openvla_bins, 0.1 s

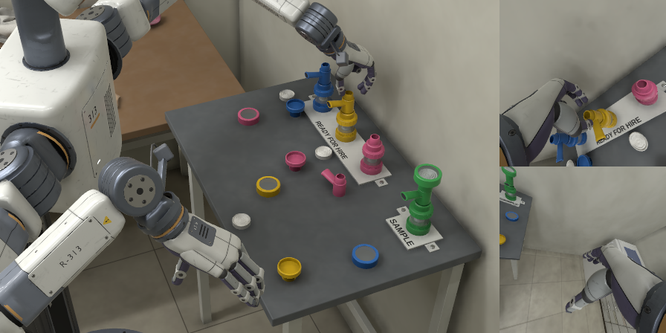R -49 171 1122, 1 75 66, 99 9 -11, 96, tips 15 -12 123, 21 106 124, 4 106 125, -13 107 122, -28 104 102. L 244 -182 1782, -1 71 71, -94 23 -24, 36, tips 14 -19 124, 24 -70 125, 6 -70 125, -10 -42 58, -22 -41 53. Base. Camera 1186, -1 -75 -66

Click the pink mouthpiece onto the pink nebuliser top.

128 128 128 128 128 128 255 128 128 128 128 128 128 128 128 128 128 128 128 128 128 128 126 133 119 127 138 136 114 128 127 128 128 128 128 128 128 128 128 128 130 128 128 129 128 128 128
